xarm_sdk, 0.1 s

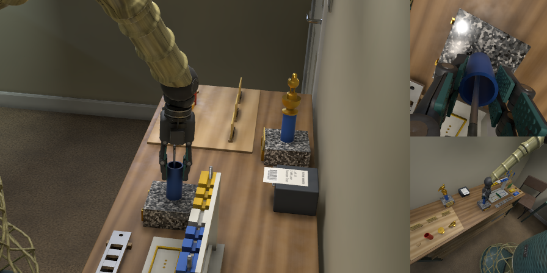R 582 -393 127, -3 0 -100, 96 -27 -3, 37. Camera 192 -1682 940, 30 83 -47, 95 -32 4
arm.set_servo_cartesian([582.4, -393.1, 126.5, -178.4, 0.2, 74.4])
arm.set_gripper_position(282)

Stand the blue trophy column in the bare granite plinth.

arm.set_servo_cartesian([583.6, -393.5, 123.2, -178.5, 0.1, 74.4])
arm.set_gripper_position(428)
